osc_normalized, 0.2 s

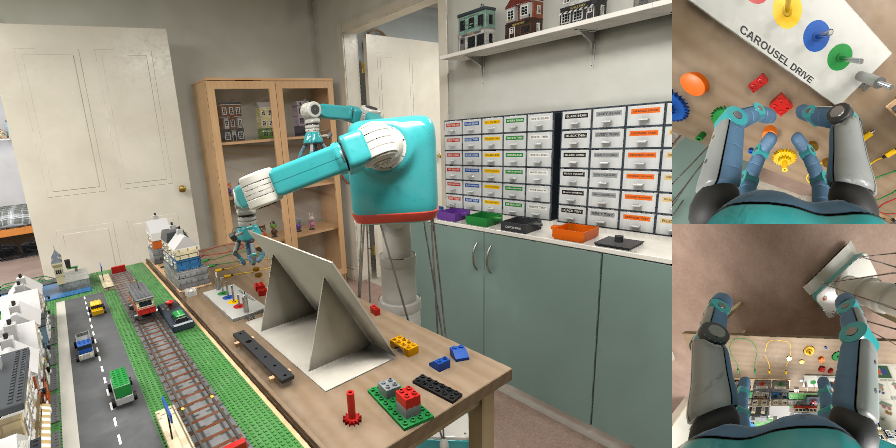R 333 -398 1153, 0 1 -100, 0 100 1, 126, tips 0 -73 123, 72 0 123, 0 72 123, -72 0 123. L 484 81 870, 1 1 -100, 85 52 1, 33, tips 0 26 121, 20 0 120, 0 -20 120, -21 0 120. Base. Camera -11 1353 1269, 15 -96 -22, -99 -14 -8

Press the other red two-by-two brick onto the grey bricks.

[0.000, 0.000, 0.000, 0.000, 0.000, 0.000, -1.00, 0.000, 0.000, 0.000, 0.000, 0.000, 0.000, 0.000, 0.000, 0.000, 0.000, 0.000, 0.000, -0.028, -0.096, -0.117, 0.002, 0.000, -0.020, 0.27, 0.000, 0.000, 0.000, 0.000, 0.000, 0.000, 0.000, 0.000, 0.000, 0.000, 0.000, 0.000, 0.000, 0.000, 0.000]
